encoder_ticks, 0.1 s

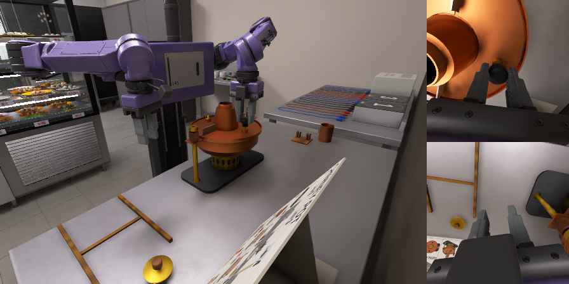R joints 129 77 56 118 -45 -110 -133, 430 -340 222, 1 0 -100, -45 89 0, 32. L joints 115 6 67 78 91 93 143, 508 -31 222, -1 1 -100, 95 30 -1, 29. Torso joints 724. Base. Camera 970 -562 455, -70 59 -41, 65 76 -2
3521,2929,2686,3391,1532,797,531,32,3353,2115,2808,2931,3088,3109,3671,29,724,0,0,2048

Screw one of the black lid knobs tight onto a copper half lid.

3521,2929,2686,3390,1532,797,531,32,3351,2115,2807,2931,3087,3107,3672,0,724,0,0,2048
